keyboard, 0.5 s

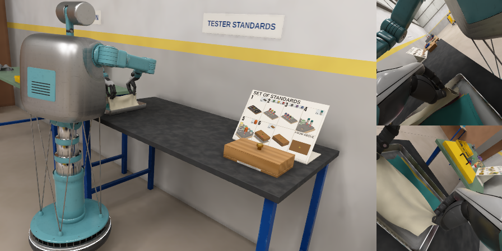R -358 449 2082, 23 97 -3, -80 20 57, 0, tips 15 39 123, 19 54 124, 4 55 124. L -479 450 1919, 16 98 -13, -80 21 57, 0, tips 15 -40 123, 20 -55 123, 3 -51 126. Base. Camera 548, 2 30 95, 100 -8 0

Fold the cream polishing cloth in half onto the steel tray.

R> a25 f19 w18 x1 L> a24 f18 w19
